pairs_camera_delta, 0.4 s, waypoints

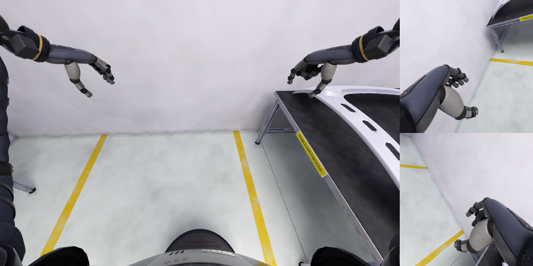R 320 -146 459, -5 59 81, -57 -68 46, 41, tips 15 8 124, 14 85 125, 7 43 74, -10 40 66, -22 39 59. L -319 -149 461, 5 58 81, -57 68 -46, 62, tips 15 -9 125, 21 -86 126, 4 -85 125, -12 -86 122, -28 -88 109. Base. Head 0 50. Camera 746, 0 -64 -77

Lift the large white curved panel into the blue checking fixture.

R: position x=+1 y=+0 z=+2 rotation rx=+0.0 ry=+0.0 rz=+0.0 grip=-1 thumb thumb_x=+0 thumb_y=+0 thumb_z=+0 index index_x=+0 index_y=+0 index_z=+0 middle middle_x=+0 middle_y=+1 middle_z=-1 ring ring_x=+0 ring_y=+0 ring_z=+0 little little_x=+0 little_y=+0 little_z=+0 | L: position x=+0 y=-1 z=+1 rotation rx=-0.1 ry=+0.0 rz=+0.1 grip=+1 thumb thumb_x=+0 thumb_y=+0 thumb_z=+0 index index_x=+0 index_y=+0 index_z=+0 middle middle_x=+0 middle_y=-1 middle_z=+0 ring ring_x=+0 ring_y=+0 ring_z=+0 little little_x=+0 little_y=+0 little_z=+0 | base forward=+64 left=-3 turn_left=-6.3
